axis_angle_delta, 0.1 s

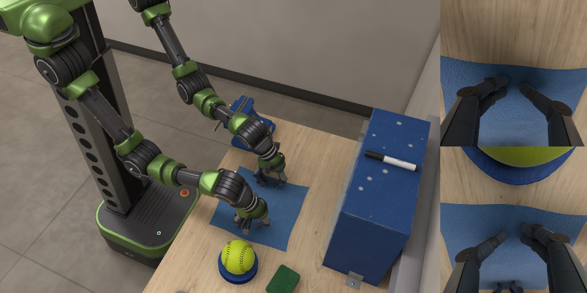R 694 -260 921, -7 10 -99, -97 -23 4, 20, tips 0 -19 145, 12 18 147, -12 18 147. L 688 -80 917, 0 0 -100, 100 2 0, 19, tips 0 18 145, 12 -18 146, -12 -18 146. Camera 920 -859 2020, -31 58 -75, 90 43 -4

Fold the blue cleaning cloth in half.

right position: 0.0 0.0 -0.2; gripper: 2.0; thumb: 0.0 0.0 0.0; index: 0.0 0.0 0.0; middle: 0.0 0.0 0.0
left position: 0.0 0.0 -0.4; rotation: -0.16 0.95 0.25 0.1; gripper: 2.0; thumb: 0.0 0.1 0.0; index: 0.0 0.0 0.0; middle: 0.0 0.0 0.0
